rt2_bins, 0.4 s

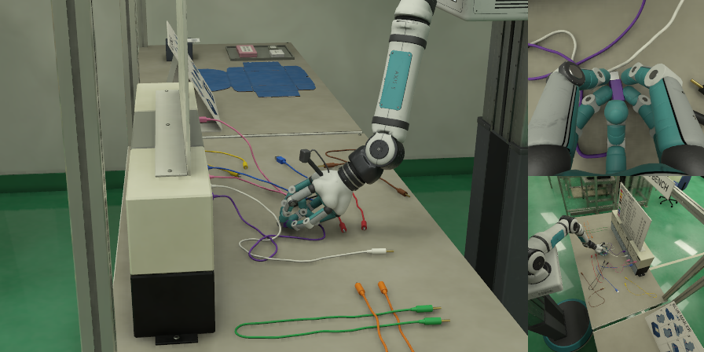R 583 398 21, 74 -16 -66, -65 -46 -61, 24, tips 0 -25 147, 23 -8 147, 11 10 147, 13 -17 93, -9 -7 144. Base. Camera 843 1965 716, -12 -93 -35, -99 12 0

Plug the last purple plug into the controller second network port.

0 128 128 152 128 128 128 240 128 128 128 128 128 128 128 128 128 128 128 128 128 128 128 128 128 128
